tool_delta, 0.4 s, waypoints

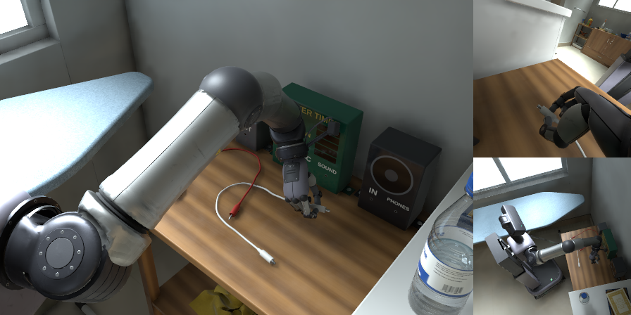R 153 671 656, 51 86 -6, -34 14 -93, 3, tips 14 27 91, 15 48 91, 5 38 53, -8 36 47. Base. Camera 1473, -1 63 78, 100 1 0

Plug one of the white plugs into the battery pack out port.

R450493425515499466497t501503499i501496498r500500500
